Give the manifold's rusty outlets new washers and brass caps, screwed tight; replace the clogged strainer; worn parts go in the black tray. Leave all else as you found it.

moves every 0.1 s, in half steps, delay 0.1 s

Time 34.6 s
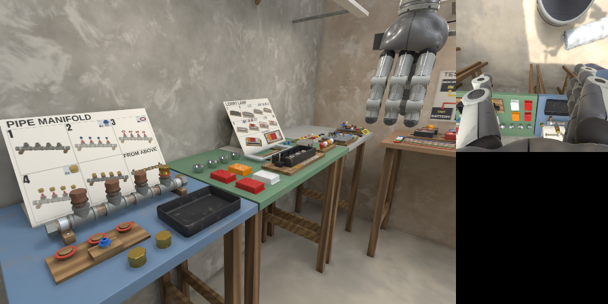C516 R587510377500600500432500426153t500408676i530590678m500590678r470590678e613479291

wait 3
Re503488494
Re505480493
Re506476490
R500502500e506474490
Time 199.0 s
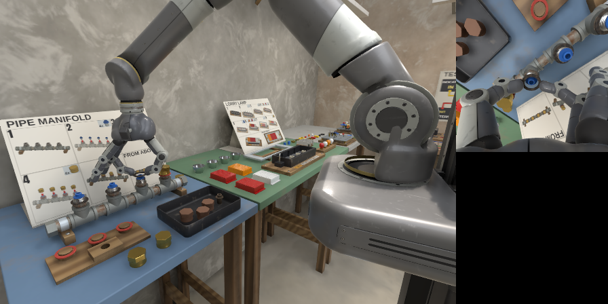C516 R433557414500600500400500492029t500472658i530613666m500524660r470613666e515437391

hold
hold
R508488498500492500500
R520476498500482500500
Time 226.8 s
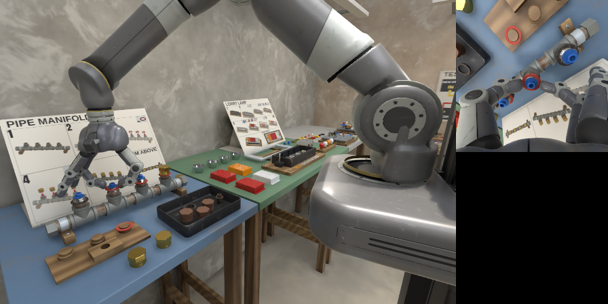C516 R420561399500600500400500490030t500471658i530613666m500524660r470613666e505443385

hold
R500506500
R502512499t500501500i500501499m500498499
R500510500i500500499m500499500
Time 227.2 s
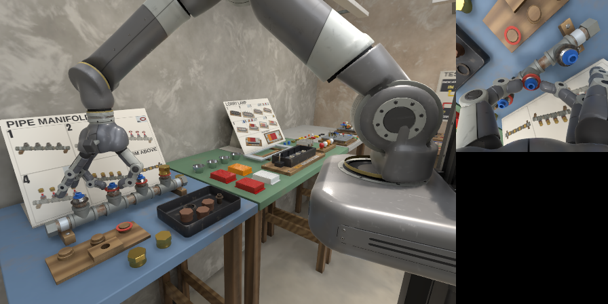C516 R420562399500600500400500490030t500471658i530613666m500524660r470613666e504443385

Rt500499500i500500501m500501500
Rt500498500m500503500
Rt500496500m500504500
Ri500504497m500505500r500505497
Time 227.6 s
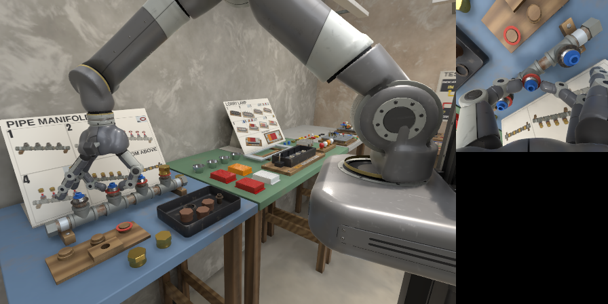C516 R420563399500600500400500490034t500470658i530613666m500526660r470613666e504444385

Rt500498500i500508494r500508494
Ri500509493r500508494
Ri500507494r500506495
Ri500504496
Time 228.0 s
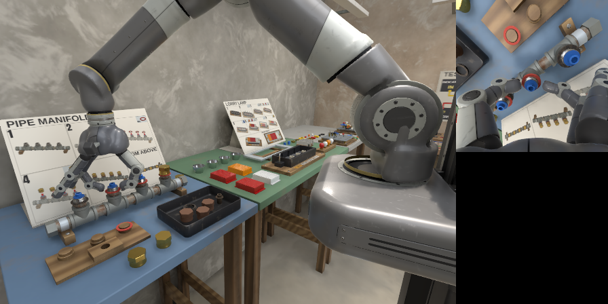C516 R420563399500600500400500490039t500468658i530621660m500530660r470621660e504444385

Rr500503498
Ri500504496
hold
hold
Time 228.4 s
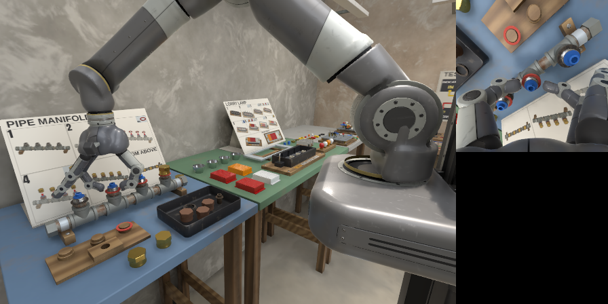C516 R420563399500600500400500490039t500468658i530620661m500530660r470624658e504444385

R502484499r500502498
R500468500
R498458497
R492460491500498500500
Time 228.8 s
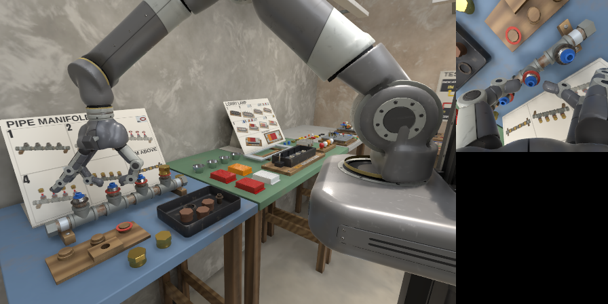C516 R420557399500600500400500490039t500468658i530621660m500530660r470623659e506442384

R475464473500494500500
R461470455500494500500
R453482446500494500500
R453494446500492500500
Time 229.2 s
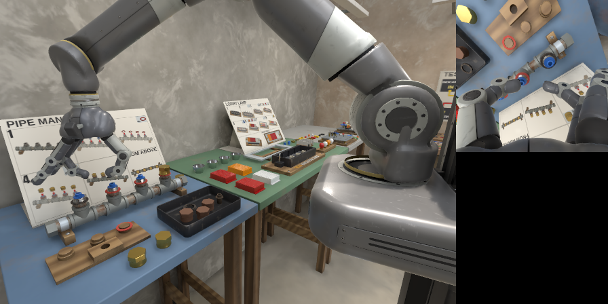C516 R412551390500600500401500486039t500468658i530621660m500530660r470623659e503443381

R466506460500494500500
R478514478500496500500
R491510492
hold
